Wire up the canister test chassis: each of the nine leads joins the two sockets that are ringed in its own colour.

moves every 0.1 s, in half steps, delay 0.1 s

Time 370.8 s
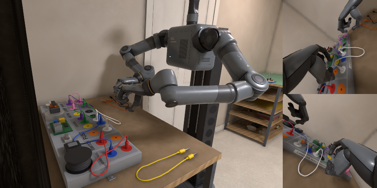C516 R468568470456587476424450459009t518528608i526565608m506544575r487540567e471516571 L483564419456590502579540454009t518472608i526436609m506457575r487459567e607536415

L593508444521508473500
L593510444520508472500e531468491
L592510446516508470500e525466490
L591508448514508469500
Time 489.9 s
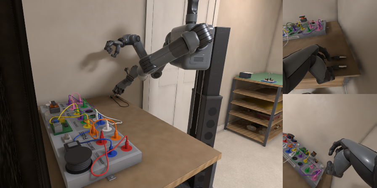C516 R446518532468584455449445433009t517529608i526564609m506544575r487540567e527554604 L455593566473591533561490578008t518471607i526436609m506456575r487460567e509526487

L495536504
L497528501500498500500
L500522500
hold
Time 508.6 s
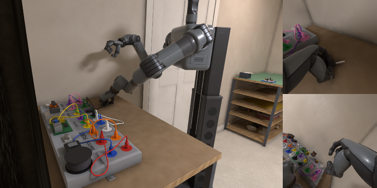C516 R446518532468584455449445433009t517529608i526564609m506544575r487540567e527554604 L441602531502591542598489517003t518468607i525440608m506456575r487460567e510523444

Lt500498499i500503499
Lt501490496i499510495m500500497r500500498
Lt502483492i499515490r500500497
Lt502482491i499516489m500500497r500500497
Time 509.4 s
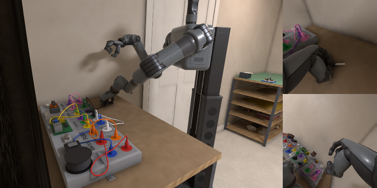C516 R446518532468584455449445433009t517529608i526564609m506544575r487540567e527554604 L441602531503591542598489517000t516466606i525444608m506456570r487460562e510523444

L499498497
L499488497m500500497r500499497
L498476499t504485494i499514492m500500497
L499464502t504489496i499510495m500500497r500499498
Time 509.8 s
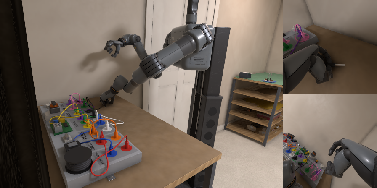C516 R446518532468584455449445433009t517529608i526564609m506544575r487540567e527554604 L441601531503591542598489517000t515465606i525444608m506456567r487460559e510523443

L500464500t504493498i499508497m500500497r500499498
L500470500t504492497m500499498
L500480500r500499499
L500490500i499509495
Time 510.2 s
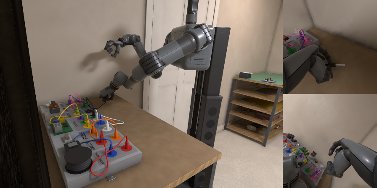C516 R446518532468584455449445433009t517529608i526564609m506544575r487540567e527554604 L441595531503591542598489517000t515466608i525444609m506456563r487458557e509520441

hold
hold
hold
L523480486492502509500e504486479
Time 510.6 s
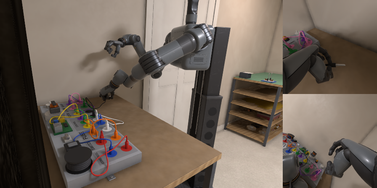C516 R446518532468584455449445433009t517529608i526564609m506544575r487540567e527554604 L441593531503591542598489517000t515466608i525444609m506455563r486458556e509519441

L544462471482502517500
L555452464476502520500t503490496
L557450465474502524500t504488495i499511494m500500501
L557450465471502524500t504486493i499513492
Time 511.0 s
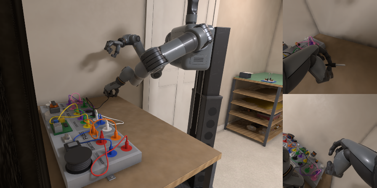C516 R446518532468584455449445433009t517529608i526564609m506544575r487540567e527554604 L450586525492595530599504517000t515466608i525444609m506455563r486458556e511516435

L558450463469502523500t504484492i499514491e507472474
L555450461469502521500t505483491i499516490e504470479
L551450459469504521500t506481490i499517488e505472480
L542450451467504520500e505470480
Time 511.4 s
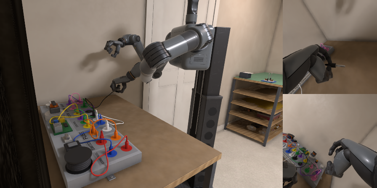C516 R446518532468584455449445433009t517529608i526564609m506544575r487540567e527554604 L461575516475596510596524512000t514466607i525445609m506455564r486458556e513510429

L526452443467502520500e507468476
L504458437467502520500e507462476
L484464434465502518500e507464481
L473472434464502516500t506484492i499515490r500499500e506464483
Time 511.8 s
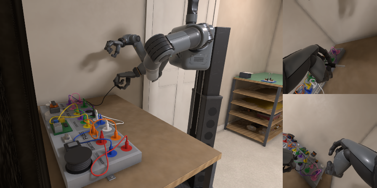C516 R446518532468584455449445433009t517529608i526564609m506544575r487540567e527554604 L464565502461591488592540502000t514465607i525445609m506455564r486458556e515504423

L464476436466502514500t505488495i499512493m500500499r500499499e507468485
L456478438467502515500t504492496i499508495e505468489
L455482439466502514500e501470494
L451488442464502513500e498478499
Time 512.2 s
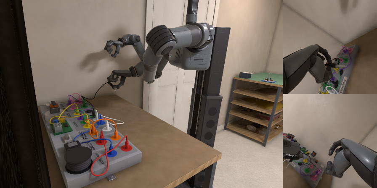C516 R446518532468584455449445433009t517529608i526564609m506544575r487540567e527554604 L455560488450580467586549489000t514466607i525445609m506455563r486457556e516496420

L446492446464502513500r500500501e497484501
L441500452465502511500t504490496i499509495e490488508
L437508457465502511500i499508495e482492517
L436516463463502510500
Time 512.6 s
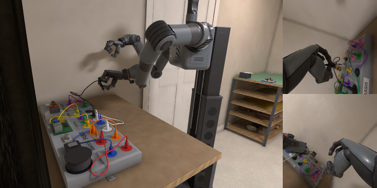C516 R446518532468584455449445433009t517529608i526564609m506544575r487540567e527553604 L444558477444566451582552476000t514466607i525445609m506455563r486457556e515492421

L436524470464502509500i499509495m500500501
L440534472465504507500
L449544476468504506500t505488495i499511494e474524538
L469550486475502503500t505486493i499512492
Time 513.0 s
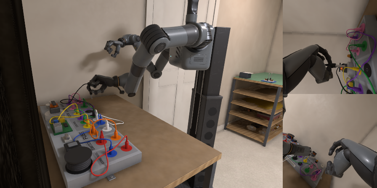C516 R446518532468584456449445433009t517529608i526564609m506544575r487540567e527554604 L429563469438544435577549459000t514466608i525445609m506455563r486457556e510495427

L485548493485500502500t505484492i499514491
L497534498493500500500t506483491i499515489
L500516500t505487494i499512493m500500499
Lt505491496i500508495r500500499
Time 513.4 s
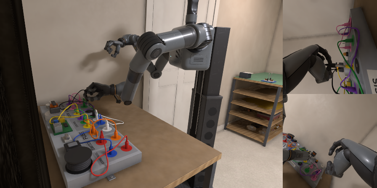C516 R446518532468584455449445433009t517529608i526564609m506544575r487540567e527554604 L425571468437536431576545454000t514465607i525445609m506455564r486457556e507501433

hold
hold
Lt504491496
hold
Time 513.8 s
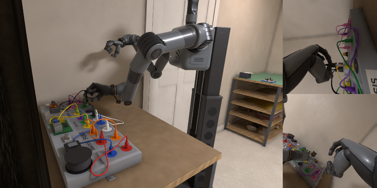C516 R446518532468584455449445433009t517529608i526564609m506544575r487540567e527554604 L425572468437536432576545454000t515466608i525444609m506455563r486457556e507502433

hold
L502512501
L501524503501500503500
L501528503
L499522502502500501500
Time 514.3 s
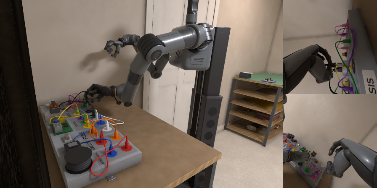C516 R446518532468584455449445433009t517529608i526564609m506544575r487540567e527554604 L425573468437536432576545454000t515466608i525444609m506455563r486457556e507504434

L500512500
hold
hold
hold
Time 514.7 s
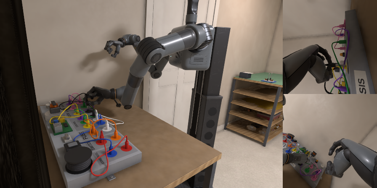C516 R446518532468584455449445433009t517529608i526564609m506544575r487540567e527554604 L425577468436536432576547454000t515466608i525444609m506455563r486457556e507506435

L502502501
L504504500
L504506500
L503506499
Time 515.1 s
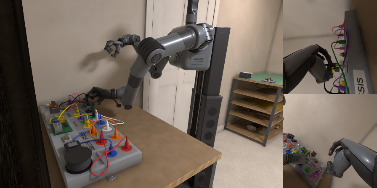C516 R446518532468584455449445433009t517529608i526564609m506544575r487540567e527554604 L426578468436536432576547454000t515466608i525444609m506455563r486457556e507507435

L502508501
L500510500
L499510502
L501510503
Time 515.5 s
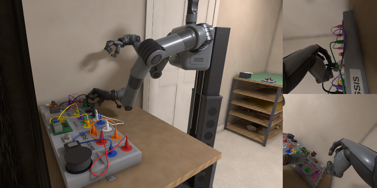C516 R446518532468584455449445433009t517529608i526564609m506544575r487540567e527554604 L426579468436536432576547454000t515466608i525444609m506455563r486457556e507508435

L500508500
hold
L501500498
Le495492504
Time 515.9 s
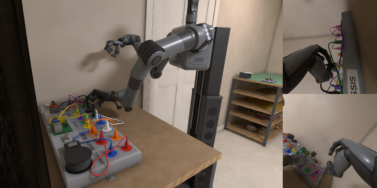C516 R446518532468584455449445433009t517529608i526564609m506544575r487540567e527554604 L426581468436536432576547454000t515466608i525444609m506455563r486457556e507509436

hold
hold
hold
L502500504498500499500
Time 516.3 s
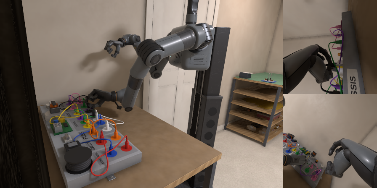C516 R446518532468584455449445433009t517529608i526564609m506544575r487540567e527554604 L426581468436536432576547454000t515466608i525444609m506455563r486457556e507508436

L504502505
L504508505498500499500
L501514503501500498500
L500514500510500492500
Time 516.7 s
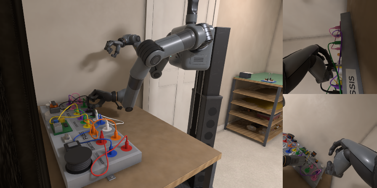C516 R446518532468584455449445433009t517529608i526564609m506544575r487540567e527554604 L427582469437536432576546454000t515466608i525444609m506455563r486457556e507509437

L500514500519500484500t504489495i499511494m500500501r500500501
L499508497525498482500t504487494i499512493
L498506499524498484500t504488494i499511493
L500514500516500489500t505487494i499512493
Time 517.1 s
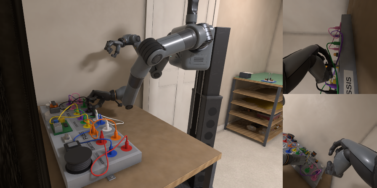C516 R446518532468584455449445433009t517529608i526564609m506544575r487540567e527554604 L427584469442551437581544461000t514465607i525444609m506455563r486457556e508507434

L502524501506500494500t506486493i499514491
L503534499t507484492i499515490
L503544499t507483491i499517489
L501548498i499518488e498524518
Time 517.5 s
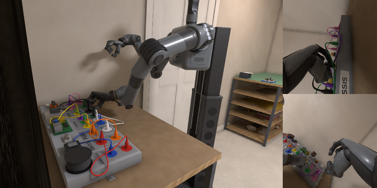C516 R446518532468584455449445433009t517529608i526564609m506544575r487540567e527554604 L427586469443555439582543463000t512465607i525444609m506455564r486457557e509508433

L501548498t508483492
R494502499 L501546498
hold
L501522498
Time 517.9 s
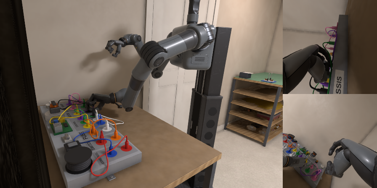C516 R447518532468584455450445433009t517529608i526564609m506544575r487540567e527554604 L427589469443554439582545463000t509462604i525444609m506455564r486456557e508511436

L501506498
L501502498
L501502498
hold
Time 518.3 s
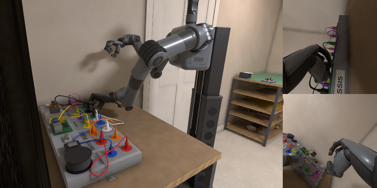C516 R446518532468584455449445433009t517529608i526564609m506544575r487540567e527554604 L427589469444556440582543463000t510462605i525444610m506455564r486456557e509509434

hold
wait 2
L499500497t509486494i499516489r500501500
L499498497t507495498i499507494m500501505r500502503
Lt505505501i501496498m500499507r500503507
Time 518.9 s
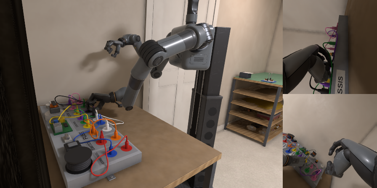C516 R446518532468584455449445433009t517529608i526564609m506544575r487540567e527554604 L427589469444556439582543463000t510463606i525444610m506455564r486457557e509509434

L499496497t504508502i501492499m500501509r500501506
L499486497t505509502i501491500m500501509r500501507
L498476499t505507501i501493500m500501507r500501506e497480493
L497474501t503503500i500495500m500499506r500501503e496478495
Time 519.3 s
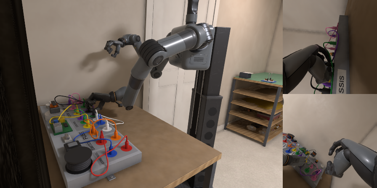C516 R446518532468584455449445433009t517529608i526564609m506544575r487540567e527554604 L427588469444556439583542463006t515470607i525437609m506456573r487459564e509508433

L499476502t501500500i500500501m500499504
L500484500t499499500i500502501
L500494500t499499500m500500499
Lm500500497
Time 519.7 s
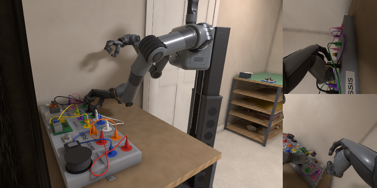C516 R446518532468584455449445433009t517529608i526564609m506544575r487540567e527554604 L427583469444556439583542463010t518472608i526435609m506456578r487460567e508504432

hold
Lm500500498
hold
L502498501t500503500i500497500
L509486508t500506500i501494499
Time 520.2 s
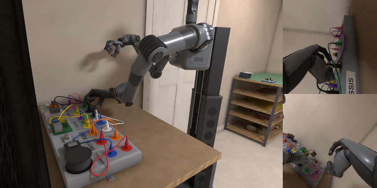C516 R446518532468584455449445433009t517529608i526564609m506544575r487540567e527554604 L427583469444556439583542463009t517472608i526436609m506456575r487460567e508504432

L516470519
L525456527500498500500i500497500
L532446532500496500500e500476493
L543438529500494500500e500472493
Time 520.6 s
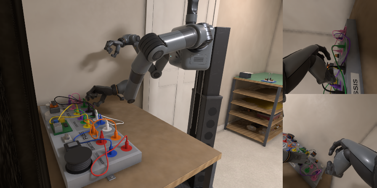C516 R446518532468584455449445433009t517529608i526564609m506544575r487540567e527554604 L430577473444556439583542463017t517477608i526430609m506456575r487460567e509502431

L556436523500492500500e502472489
L573450515499490502500e506484487
L585468510500490500500e509502489
L590480511500490500500e509508489
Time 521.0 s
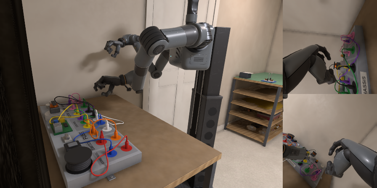C516 R446518532468584455449445433009t517529608i526564609m506544575r487540567e527554604 L442565478447556436584543467017t517477608i526430609m506456575r487460567e509497428

L591488509500490500500e507518497
L580492507497490501500e502522504
L567496506497492501500e501518503
L545498504
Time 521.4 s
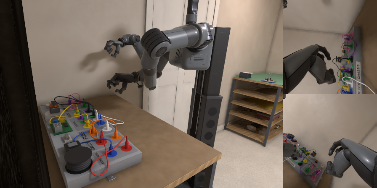C516 R446518532468584455449445433009t517529608i526564609m506544575r487540567e527554604 L461561479451556433586543473018t517477608i526430609m506456575r487460567e511499426

L524500503
L511500502
hold
hold
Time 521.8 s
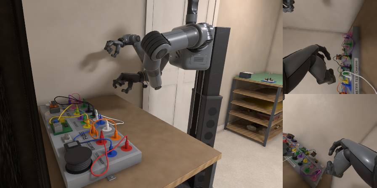C516 R446518532468584455449445433009t517529608i526564609m506544575r487540567e527554604 L468561480452556432587543474018t517477608i526430609m506456575r487460567e511501427

hold
hold
hold
hold
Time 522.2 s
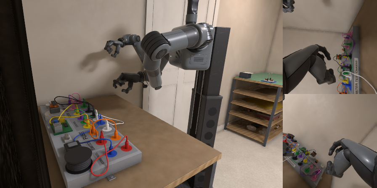C516 R446518532468584455449445433009t517529608i526564609m506544575r487540567e527554604 L468561480452556432587543474018t517477608i526430609m506456575r487460567e511501427

hold
hold
hold
hold
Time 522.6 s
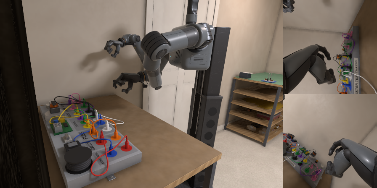C516 R446518532468584455449445433009t517529608i526564609m506544575r487540567e527554604 L468561480452556432587543474018t517477608i526430609m506456575r487460567e511501427

done
